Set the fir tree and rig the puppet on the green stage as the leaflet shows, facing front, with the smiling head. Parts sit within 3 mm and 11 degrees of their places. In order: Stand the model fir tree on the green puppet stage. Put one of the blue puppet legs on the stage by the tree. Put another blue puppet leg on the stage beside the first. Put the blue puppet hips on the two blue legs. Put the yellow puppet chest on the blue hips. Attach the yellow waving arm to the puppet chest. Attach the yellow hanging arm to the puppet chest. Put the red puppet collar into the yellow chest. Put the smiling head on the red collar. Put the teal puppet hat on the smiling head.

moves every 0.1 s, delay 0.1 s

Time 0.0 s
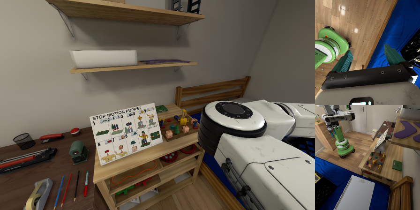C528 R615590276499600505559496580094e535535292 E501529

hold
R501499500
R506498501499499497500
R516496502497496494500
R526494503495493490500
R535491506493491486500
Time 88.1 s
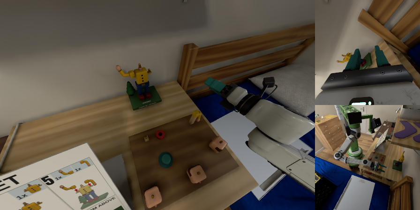C553 R556573332456520588567573517044e621565206 E520553

R526523483488514507500e497513476
R519518485490510505500e497510481
R512513489493507504500e498506487
R507508493496504502500e499503493
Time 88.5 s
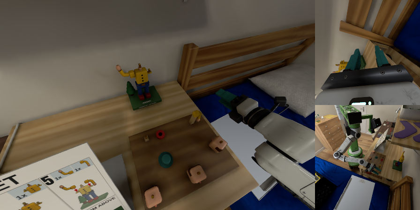C553 R567583325471532590559580490044e620570195 E520553

R503504497498502501500
hold
hold
hold
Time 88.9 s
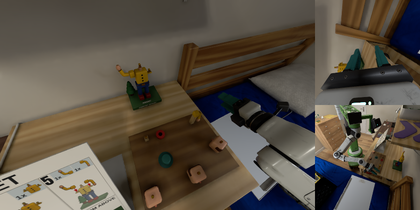C553 R569585323474535590556581485044e620571193 E520553

R500499500
R500496500e500496500
R499491500e500491500
R499485500e500485500
R500481500e500481500
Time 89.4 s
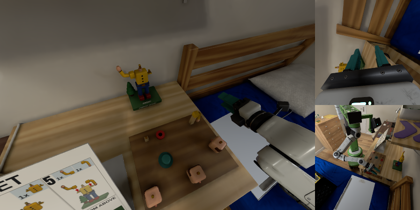C553 R569585323474535590557581485044e620571193 E520553

R500476499e501477500
R500473499e502475500
R500474500e501476501
R500477500e500478501
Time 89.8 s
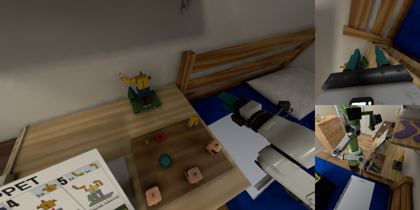C553 R569583323474535590557581485044e620570193 E520553

R500479500e500479500
R500480500e500480500
R500479500e500479500
R500478500e500479500
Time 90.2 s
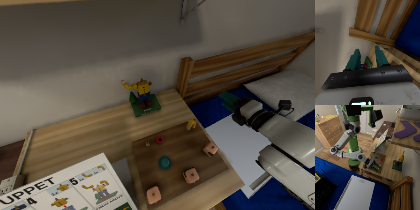C553 R569583323474535590557581485044e620570193 E520553

R500479500e500479500
R500480500e499480500
R500478500e500478500
R500478499e500479500
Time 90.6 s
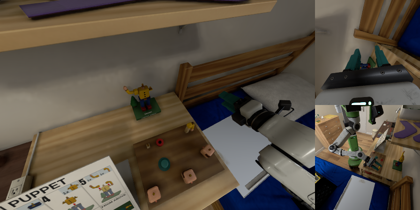C553 R569583323474535590557581485044e620570193 E520553

R500480500e500481500
R500481500e500481500
R500480500e500480500
R500480500e500480500
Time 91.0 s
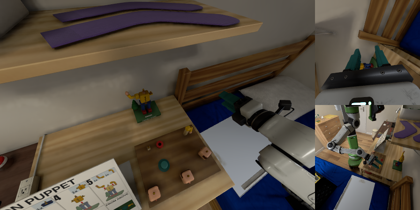C553 R569583323474535590557581485044e620570193 E520553

R500480500e500480500
R500481500e499481500
R500479499e500480500
R500480499e500481500
